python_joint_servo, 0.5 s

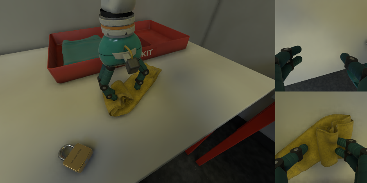R joints 102 54 -117 117 84 -50 8, 365 -173 830, 0 -1 -100, 27 96 -1, 55, tips 0 -35 145, 12 37 146, -12 37 147. L joints 60 64 -38 118 82 -97 119, 425 219 987, 15 -10 -98, -52 -85 1, 78, tips 0 48 146, 12 -47 147, -12 -47 147. Torso joints 487. Base. Head -40 45. Camera 170 -52 1046, 54 -46 -71, -64 -77 0
right.servo_j([1.772, 0.942, -2.050, 2.049, 1.470, -0.879, 0.135])
right.gripper.move(0.055)
right.move_thumb(0.000, -0.035, 0.145)
right.move_index(0.012, 0.037, 0.146)
right.move_middle(-0.012, 0.037, 0.147)
left.servo_j([1.046, 1.118, -0.660, 2.058, 1.427, -1.694, 2.085])
left.gripper.move(0.078)
left.move_thumb(0.000, 0.048, 0.146)
left.move_index(0.012, -0.047, 0.147)
left.move_middle(-0.012, -0.047, 0.147)
torso.move(0.487)
base.move(0.000, 0.000, 0.000)
head.move(-0.699, 0.786)

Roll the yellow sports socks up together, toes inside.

right.servo_j([1.826, 0.785, -2.063, 1.957, 1.592, -1.037, 0.149])
right.gripper.move(0.048)
right.move_thumb(0.000, -0.030, 0.145)
right.move_index(0.012, 0.033, 0.146)
right.move_middle(-0.012, 0.032, 0.146)
left.servo_j([1.045, 1.116, -0.663, 2.056, 1.426, -1.693, 2.084])
